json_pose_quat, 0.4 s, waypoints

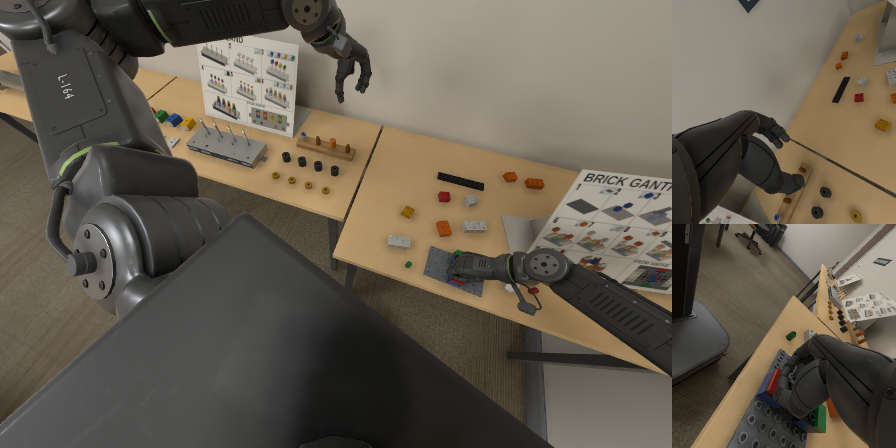R 429 -119 817, 0 0 -100, -22 97 0, 0, tips 14 34 90, 16 43 92, 6 36 62, -9 34 55, -18 32 50. L 511 310 1126, 0 0 -100, -98 18 0, 45, tips 12 -10 104, 20 -68 105, 5 -68 105, -8 -34 55, -18 -33 50. Base. Camera 105 41 1417, 38 29 -88, 61 -79 0
{"right": {"position": [0.429, -0.119, 0.817], "rotation": [0.000, 0.112, -0.994, 0.002], "gripper": 0.000, "thumb": [0.014, 0.034, 0.090], "index": [0.016, 0.043, 0.092], "middle": [0.006, 0.036, 0.062], "ring": [-0.009, 0.034, 0.055], "little": [-0.018, 0.032, 0.050]}, "left": {"position": [0.511, 0.310, 1.126], "rotation": [0.002, 0.641, -0.767, 0.001], "gripper": 0.045, "thumb": [0.012, -0.010, 0.104], "index": [0.020, -0.068, 0.105], "middle": [0.005, -0.068, 0.105], "ring": [-0.008, -0.034, 0.055], "little": [-0.018, -0.033, 0.050]}, "base": [0.000, 0.000, 0.000]}

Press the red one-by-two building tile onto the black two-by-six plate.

{"right": {"position": [0.429, -0.119, 0.807], "rotation": [0.002, 0.112, -0.994, 0.003], "thumb": [0.016, 0.044, 0.085], "index": [0.018, 0.033, 0.085], "middle": [0.006, 0.036, 0.057], "ring": [-0.009, 0.034, 0.052], "little": [-0.017, 0.033, 0.047]}, "left": {"position": [0.511, 0.309, 1.125], "rotation": [0.001, 0.641, -0.768, -0.002], "thumb": [0.012, -0.011, 0.104], "middle": [0.005, -0.069, 0.105], "little": [-0.017, -0.033, 0.050]}, "base": [0.000, 0.001, 0.000]}
